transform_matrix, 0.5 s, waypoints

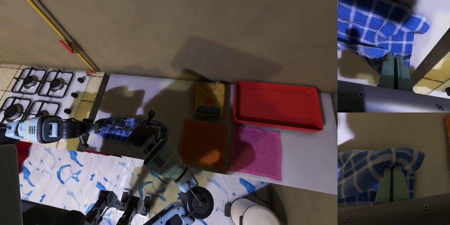R 551 -264 135, 40 1 -92, 2 -100 0, 2. L 520 44 123, 31 2 -95, -6 100 0, 3. Base. Camera 370 -456 898, 33 15 -93, 16 -98 -11
right matrix: 0.918 0.023 0.395 0.551 0.021 -1.000 0.010 -0.264 0.395 -0.001 -0.919 0.135; gripper: 0.002
left matrix: -0.948 -0.064 0.311 0.520 -0.060 0.998 0.024 0.044 -0.312 0.004 -0.950 0.123; gripper: 0.003
base: 0.000 0.000 0.000

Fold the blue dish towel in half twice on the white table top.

right matrix: 0.909 0.031 0.415 0.563 0.028 -1.000 0.014 -0.269 0.415 -0.001 -0.910 0.143; gripper: 0.003
left matrix: -0.909 -0.037 0.415 0.553 -0.032 0.999 0.019 0.049 -0.415 0.004 -0.910 0.142
